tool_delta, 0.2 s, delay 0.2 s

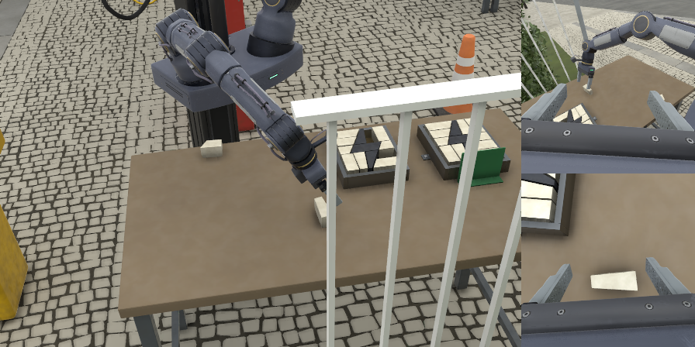R 107 959 1165, 46 88 14, 29 -1 -96, 100. L 127 619 1675, -38 28 -88, -87 22 44, 110. Base. Camera 1052, -4 61 79, 100 7 0

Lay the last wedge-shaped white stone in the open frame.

R479507499501500498500 L500500500 B500500500
